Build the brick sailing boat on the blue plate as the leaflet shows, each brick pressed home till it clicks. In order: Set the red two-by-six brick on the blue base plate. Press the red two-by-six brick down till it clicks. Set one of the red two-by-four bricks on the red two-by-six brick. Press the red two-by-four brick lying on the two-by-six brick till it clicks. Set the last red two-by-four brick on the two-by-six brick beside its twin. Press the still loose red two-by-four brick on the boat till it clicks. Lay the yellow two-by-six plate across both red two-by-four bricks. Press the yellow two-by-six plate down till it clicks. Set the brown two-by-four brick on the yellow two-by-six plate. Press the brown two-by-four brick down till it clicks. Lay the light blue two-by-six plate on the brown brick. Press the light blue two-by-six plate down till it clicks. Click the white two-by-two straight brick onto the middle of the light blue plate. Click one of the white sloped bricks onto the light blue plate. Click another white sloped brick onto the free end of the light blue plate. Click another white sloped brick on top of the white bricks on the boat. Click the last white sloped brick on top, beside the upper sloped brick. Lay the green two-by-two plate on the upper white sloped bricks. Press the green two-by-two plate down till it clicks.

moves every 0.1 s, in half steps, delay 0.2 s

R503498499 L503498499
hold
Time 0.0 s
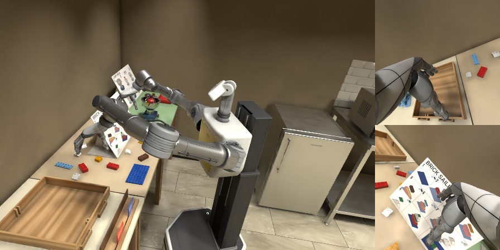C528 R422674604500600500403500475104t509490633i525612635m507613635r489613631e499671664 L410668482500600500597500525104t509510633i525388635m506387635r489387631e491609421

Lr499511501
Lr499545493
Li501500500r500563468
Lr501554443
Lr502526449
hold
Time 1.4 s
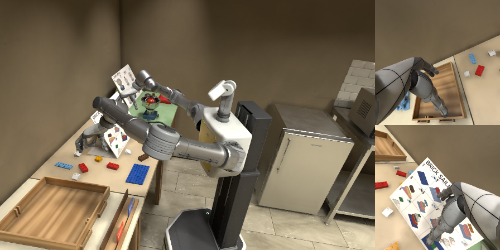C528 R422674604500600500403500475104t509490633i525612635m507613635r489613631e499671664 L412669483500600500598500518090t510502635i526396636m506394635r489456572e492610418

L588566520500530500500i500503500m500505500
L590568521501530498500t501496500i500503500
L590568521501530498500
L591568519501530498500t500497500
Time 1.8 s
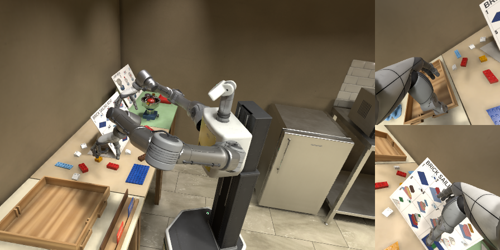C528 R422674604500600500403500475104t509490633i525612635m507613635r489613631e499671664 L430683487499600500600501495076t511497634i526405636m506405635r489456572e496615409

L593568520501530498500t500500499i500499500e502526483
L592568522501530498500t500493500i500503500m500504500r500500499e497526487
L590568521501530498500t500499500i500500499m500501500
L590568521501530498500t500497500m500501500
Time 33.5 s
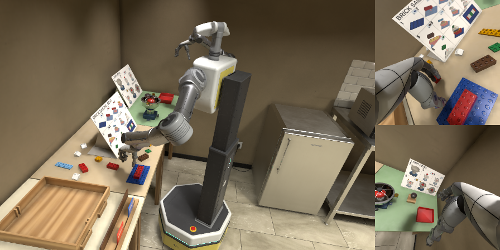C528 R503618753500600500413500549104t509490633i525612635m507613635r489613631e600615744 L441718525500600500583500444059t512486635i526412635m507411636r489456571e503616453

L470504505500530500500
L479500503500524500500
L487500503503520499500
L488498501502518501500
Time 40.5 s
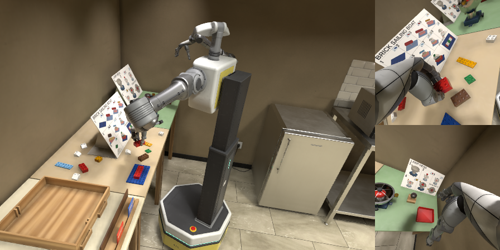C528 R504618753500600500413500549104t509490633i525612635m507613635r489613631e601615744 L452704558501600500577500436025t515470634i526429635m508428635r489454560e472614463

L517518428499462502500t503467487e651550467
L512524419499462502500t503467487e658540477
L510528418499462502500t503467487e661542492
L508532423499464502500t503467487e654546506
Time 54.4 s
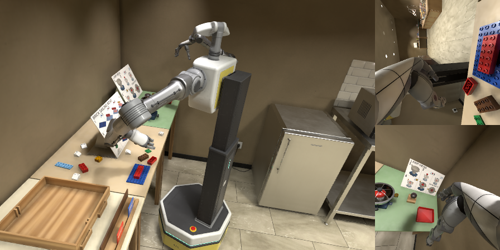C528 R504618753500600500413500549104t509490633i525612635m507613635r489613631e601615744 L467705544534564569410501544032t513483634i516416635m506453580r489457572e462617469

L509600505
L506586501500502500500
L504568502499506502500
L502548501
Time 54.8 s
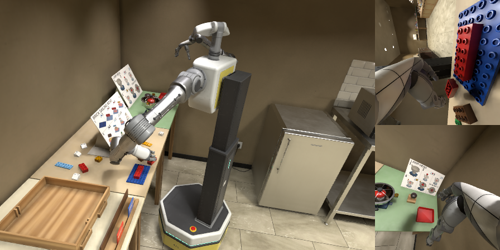C528 R503618753500600500413500549104t509490633i525612635m507613635r489613631e601615744 L469725545531561573408501539032t513483634i516416635m506453580r489457572e465634472

L503526499
L501508498499502502500
hold
hold
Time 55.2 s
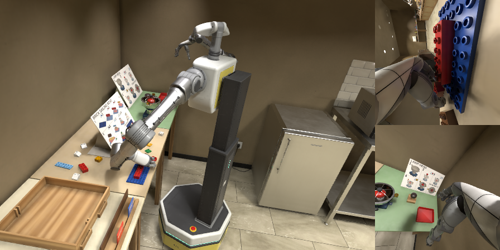C528 R503618753500600500413500549104t509490633i525612635m507613635r489613631e601615744 L469732545533561572409500541032t513483634i516416635m506453580r489457572e465639474

L503498499t500498500i500502500
Lt501495500i500505500
Lt501492500i500509500
Lt502490500i500511500
Lt501490500i500511500
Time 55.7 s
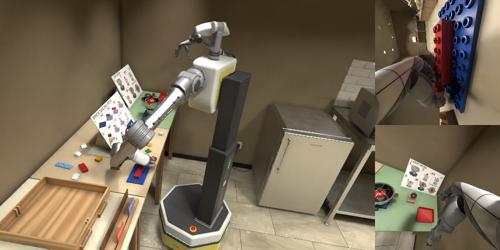C528 R504618753500600500413500549104t509490633i525612635m507613635r489613631e601615744 L469732545533561572409500542029t513481634i516418635m506453580r489457572e465639475

Lt500501500i500501500
Lt500496499i501505499m500500499r500500498
Lt501489497i502511497m500500496r500500497
Lt501482496i502517496r500500497
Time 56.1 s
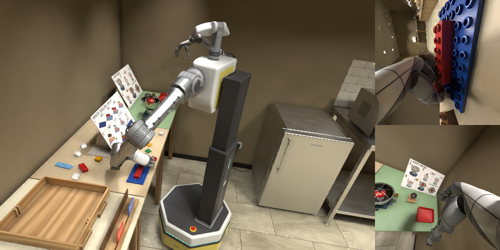C528 R504618753500600500413500549104t509490633i525612635m507613635r489613631e601615744 L469732545533561572409500542016t515473634i516427636m507453580r489457572e465639475

Lt501484496m500500496r500500497
Lt501484496i502516496m500500497r500500497
Lt501484496i502516495m500500497r500500497
Lt501484496m500500497r500500497
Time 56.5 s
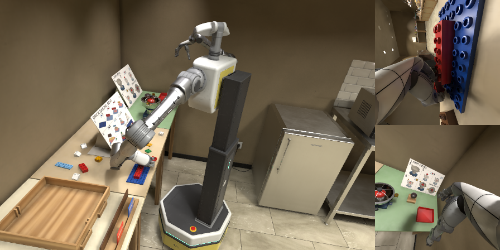C528 R504618753500600500413500549104t509490633i525612635m507613635r489613631e601615744 L469732545533561572409500542014t515472634i517429635m507453576r489456568e465639475

Lt501484496m500500497r500499497
Lt501484496m500500497r500499497
L502492501497500501500t501483496m500500497r500499497
L503472504490498506500t501483496m500499497
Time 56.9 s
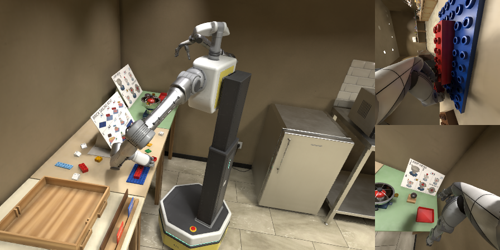C528 R504618753500600500413500549104t509490633i525612635m507613635r489613631e601615744 L469732545533561572409500542014t515472634i517430635m507453572r489456564e465639475

L503454504482498509500t501483496r500499498
L504442504477500511500t501483496m500499498
L501442507473502513500t501483496m500499499r500498499
L489452504472504515500t501483496
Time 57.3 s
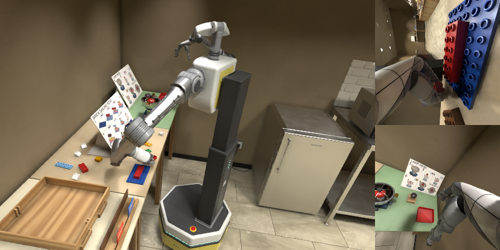C528 R504618753500600500413500549104t509490633i525612635m507613635r489613631e601615744 L469726546529569566409500541015t515472634i516430635m507452569r489455561e463631472

L479464498473508513500t501483495
L465476494474512511500t501483495
L456482489474516511500t501483495
L447486484475518514500t501484496
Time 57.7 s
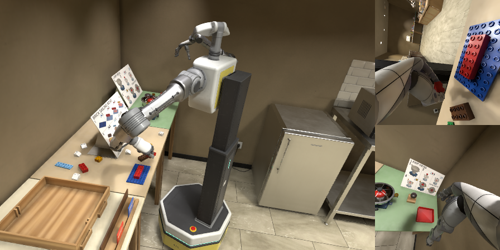C528 R504618753500600500413500549104t509490633i525612635m507613635r489613631e601615744 L466718546524583550410499544015t515472634i516429635m507451568r489453560e457623474

L442486482475520514500t501484496
L438488480477520515500t501484496
L435490478477522515500t500484496
L434492475478522516500t500484496
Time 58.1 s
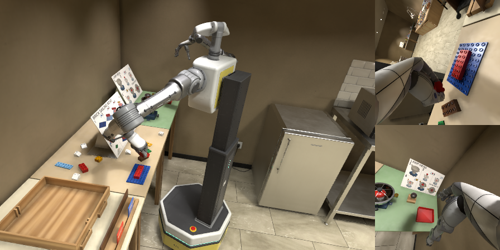C528 R503618753500600500413500549104t509490633i525612635m507613635r489613631e601615744 L456716542521592534416499554015t515472634i516429635m507451568r489453560e451622478

L434490475481522515500t500484496
L435492474481524515500t500484496
L434492471482524518500t500484496
L434494471483524520500t500484496
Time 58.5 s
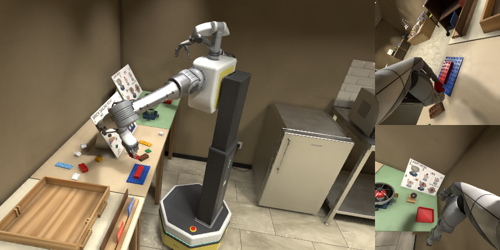C528 R504618753500600500413500549104t509490633i525612635m507613635r489613631e601615744 L440714536513598516426499568015t515472634i516429635m507451568r489453560e444620484

L435494469483524520500t500484496
L437494470483524520500t500484496
L438494471483522520500t500484496
L443494471485522521500t500484496
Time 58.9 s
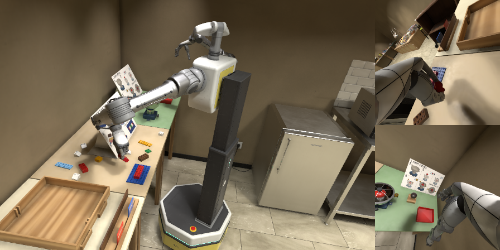C528 R504618753500600500413500549104t509490633i525612635m507613635r489613631e601615744 L426713529502600502439499579015t515472634i516429635m507451568r489453560e441618487

L446496470486522522500t500484496
L452496471487522525500t500484496
L455496473487520525500t500484496
L463498475486518527500t500484496
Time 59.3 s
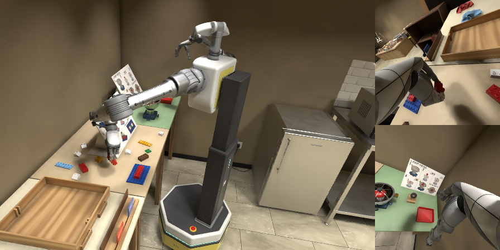C528 R504618753500600500413500549104t509490633i525612635m507613635r489613631e601615744 L414712524488599494450499587015t515472634i516429635m507451568r489453560e439616488

L473502477486516527500t500484496
L484508483487512529500t500484496
L496518491489508530500t500484496
L508532497489506530500t500484496
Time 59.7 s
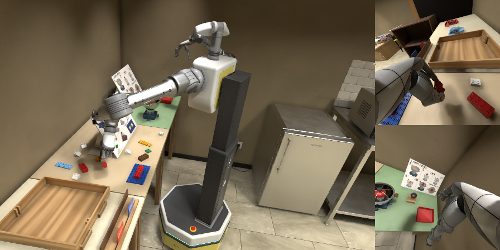C528 R504618753500600500413500549104t509490633i525612635m507613635r489613631e601615744 L405711518469594488462500593015t515472634i516429635m507451568r489453560e439615488

L517542502489502530500t500484496
L520544505491500527500t500484496
L520538505492500521500t500484496
L521520506t500484496
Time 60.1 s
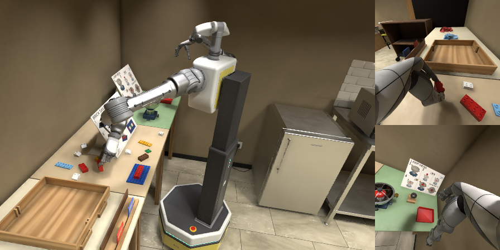C528 R504618753500600500413500549104t509490633i525612635m507613635r489613631e601615744 L404716517449584482466499594015t515472634i516429635m507451568r489453560e439622490

L526506506t500484496
L529502508t500484496
L531504509t500483496
L534510508t499483496
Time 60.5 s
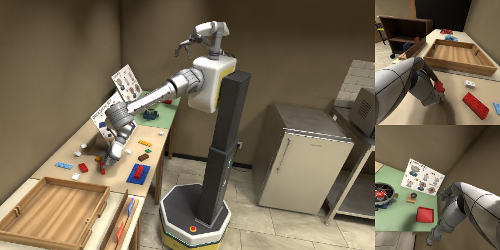C528 R504618753500600500413500549104t509490633i525612635m507613635r489613631e601615744 L408721519442579480466500594015t515472634i516430635m507451568r489453560e439629492

L536516509t499484496e492512516
L531522509t499483496i502515496e488514523
L527524509t500483495i502514496e489514521
L523526507t500483496e490516524
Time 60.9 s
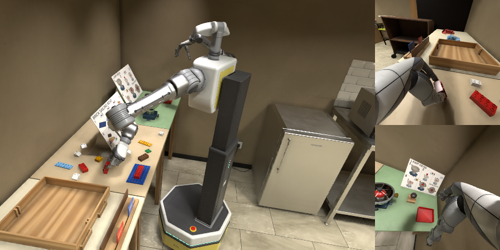C528 R504618753500600500413500549104t509490633i525612635m507613635r489613631e601615744 L416723521442578479467500594015t515472634i517430635m507451568r489453560e439631495

L518528505t499484495i502515495e488512523
L513526502t499484496e493514519
L511522501t499484496
L511520501t500484496i503515496
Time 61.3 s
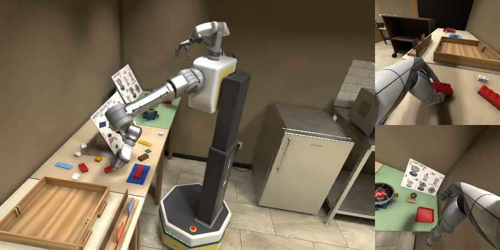C528 R504618754500600500413500549104t509490633i525612635m507613635r489613631e601615744 L420728523442579480467500594015t515472634i516429635m507451568r489453560e437634498

L506516501t500483496
Lt499483496
Lt499484496
Lt499484495
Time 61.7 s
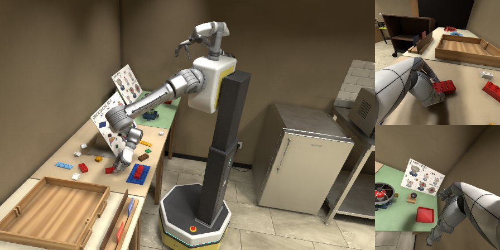C528 R504618753500600500413500549104t509490633i525612635m507613635r489613631e601615744 L421732523442579479466500594015t515471634i517429635m507451568r489453560e437637500

Lt499484495
Lt499490497i501510497
L503500499t500498500i500503500
Lt500500501i500499500
L501498498t500501500
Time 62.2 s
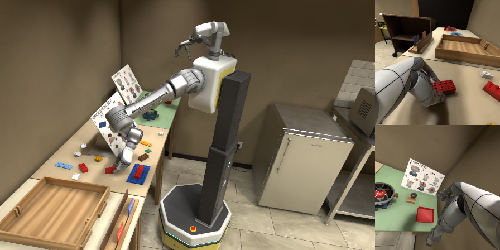C528 R504618753500600500413500549104t509490633i525612635m507613635r489613631e601615744 L421732523442579479466500594016t515472634i517429635m507451568r489453560e437637500

L501492498i500499500
L498476499501500498500t500501500
L496462498504500493500t499503500i500497500
L493456496505500485500t499507500i500492500m500501505r500502504
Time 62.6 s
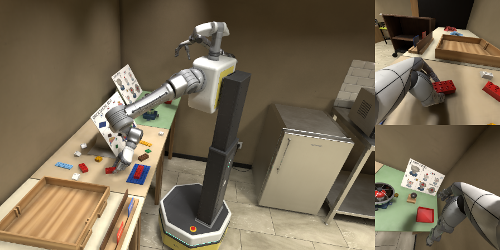C528 R504618753500600500413500549104t509490633i525612635m507613635r489613631e601615744 L421731523442579480466500594018t515473634i517427635m507451568r489453560e437636500

L491458495507500477500t498509500i499489500m500502508r500501505
L489464495510500471500t498511500i499488500m500502508r500501506
L488472494511500470500t498511500i499488500m500500506r500501506
L489480495511500465500t499509500i500491500m500500505r500501505
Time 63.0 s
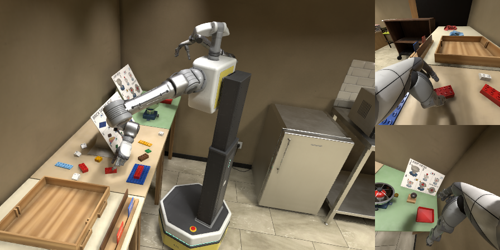C528 R504618753500600500413500549104t509490633i525612635m507613635r489613631e601615744 L420722523455588484466500594031t513482634i516416635m507453575r489455565e436625494

L491484495512500463500r500502504
L491488495514500464500m500500502
L494492495512500468500
L495496497513500471500
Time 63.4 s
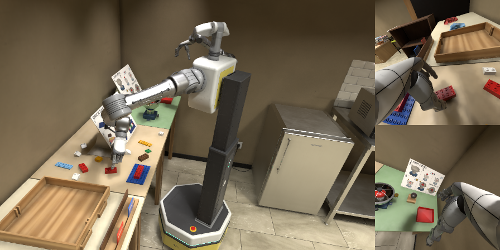C528 R504618753500600500413500549104t509490633i525612635m507613635r489613631e601615744 L419719523478597492466500594045t512491634i516407635m507453580r489457571e437617491

L495496497511500474500
L497498496508500479500
L499498497505500485500
hold
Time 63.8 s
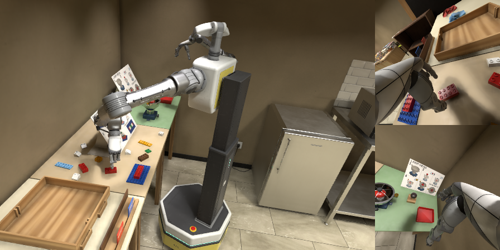C528 R504618753500600500413500549104t509490633i525612635m507613635r489613631e601615744 L418718523497600499466500594045t512492634i516407635m507453580r489457571e438614490

hold
hold
hold
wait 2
L503500499
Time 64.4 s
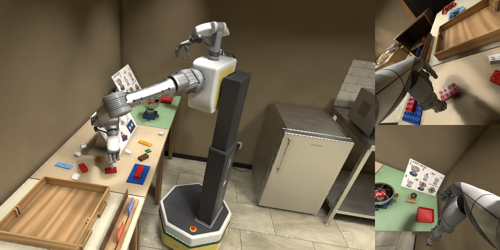C528 R504618753500600500413500549104t509490633i525612635m507613635r489613631e601615744 L418719522500600500466500594045t512492634i516407635m507453580r489457571e438614489

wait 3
Lt500501500i500498500m500500502
Lt499506501i502492501m499498517
Lt498512500i506486500m498481540
Lt498516499i506485500m499449550
Lt498513498i507492499m501445536
Li504494499m502454515
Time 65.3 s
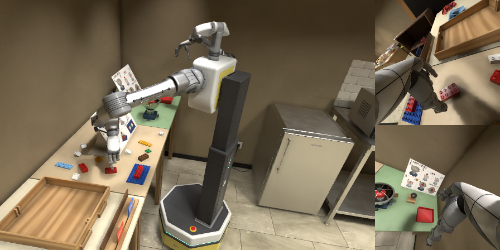C528 R504618753500600500413500549104t509490633i525612635m507613635r489613631e601615744 L418719522500600500466500594063t510500635i520396636m505445610r489457571e438614489

Lm502477502
hold
Lt500497501i500502501m500500499
L496512498500504500500t501493501i500506501m500506500
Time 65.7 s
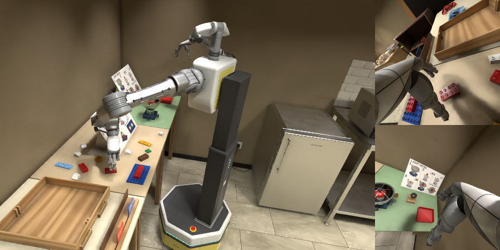C528 R504618753500600500413500549104t509490633i525612635m507613635r489613631e601615744 L418719522500600500466500594104t509510633i525388635m507391636r489457571e438614489

L490530497501510498500t502490501i500510501m500510500
L492544498t502489500i500511500m500511500
L497546496500504500500t502490500i500509499m500511500
L501540498t502491500i500509499m500511500
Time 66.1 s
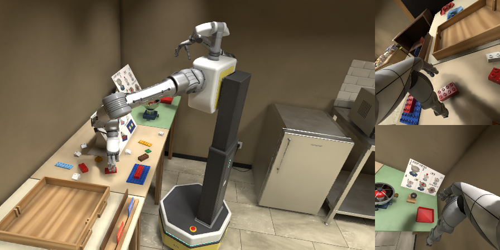C528 R504618753500600500413500549104t509490633i525612635m507613635r489613631e601615744 L417723522501600500470500595089t510502634i525396636m507396635r489457571e437618491

L503530499t502490500i500509500m500511500
L503516499t502490500i500510500m500511500
Lt502490500i500511500m500511500
L500500500t502490500i500511500m500511500
